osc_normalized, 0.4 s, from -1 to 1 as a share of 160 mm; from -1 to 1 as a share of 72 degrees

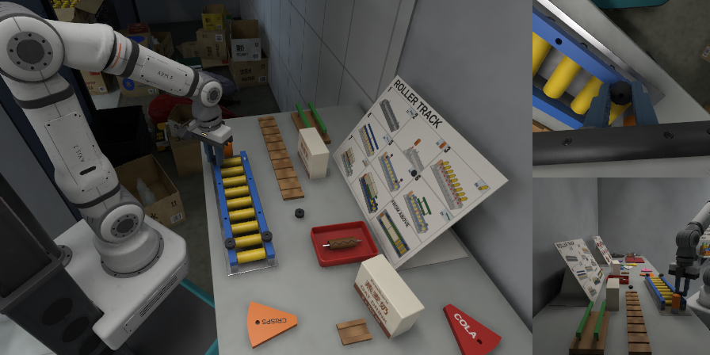R 360 -57 66, 0 0 -100, -3 100 0, 23. Base. Camera -152 -588 683, 60 41 -69, 56 -83 -1

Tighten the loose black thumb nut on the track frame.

[0.000, 0.004, -0.001, 0.007, 0.000, -0.666, 0.65, 0.000, 0.000, 0.000]
